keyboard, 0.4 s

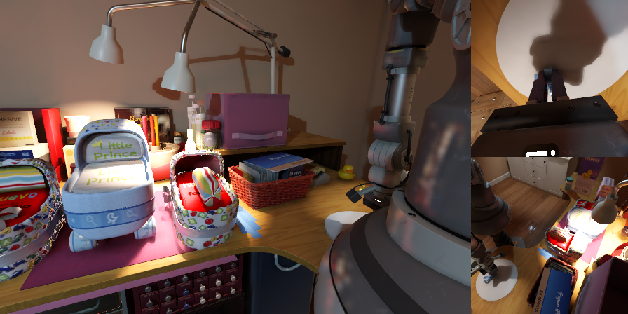R 400 347 534, 16 99 5, -29 0 96, 14. Camera 373, 1 26 97, 100 -2 0

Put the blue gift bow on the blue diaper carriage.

> a1 r11 s1 x2
